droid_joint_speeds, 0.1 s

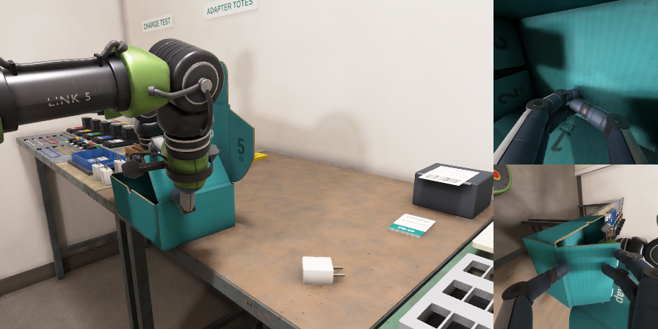R joints 7 -21 115 15 -86 -80, 382 -118 113, 31 78 -55, 9 55 83, 55, tips 0 -18 140, 12 63 145, -12 46 146. L joints -26 5 81 -13 -80 -71, 480 -12 19, 7 -51 -86, 23 84 -48, 0, tips 0 -1 139, 12 -2 145, -12 0 144. Torso joints 747. Base. Camera 49 -602 299, 71 66 -26, 67 -74 -3

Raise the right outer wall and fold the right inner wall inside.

[-0.67, 0.14, 0.04, -0.79, -0.36, 0.57, 0.42, 0.000, 0.000, 0.000, 0.000, 0.058, 0.020, 0.000, 0.047, 0.000, 0.00, 0.01, -0.01, 0.00, 0.00, 0.00, 1.00, 0.000, 0.000, 0.000, 0.000, 0.000, 0.000, 0.000, 0.000, 0.000, -0.001, 0.000, 0.000, 0.00]
